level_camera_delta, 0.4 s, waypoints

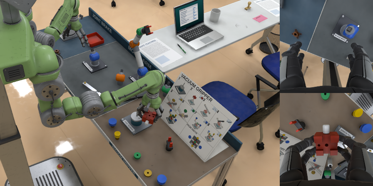R 141 1238 1114, 1 100 0, -94 1 35, 52, tips 18 -34 146, 18 35 146, -18 35 146, -18 -33 146. L -313 1215 1699, 2 100 1, 88 -1 -48, 126, tips 18 74 147, 18 -74 147, -18 -74 147, -18 74 147. Base. Camera 1400, 5 70 72, 100 -7 0

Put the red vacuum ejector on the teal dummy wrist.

R451489572500555501485t500518495i500472492m500472492r500528492 L500500500 B500500500
